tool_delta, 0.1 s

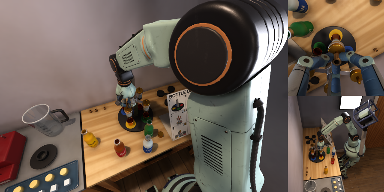R -87 488 393, -1 100 0, -72 -1 69, 12, tips 0 -13 146, 13 8 146, -12 7 146. Base. Camera 712, 0 73 68, 100 0 0

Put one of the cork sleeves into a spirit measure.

R500500513501501500488t500512494i485492491m515492491 B500500500
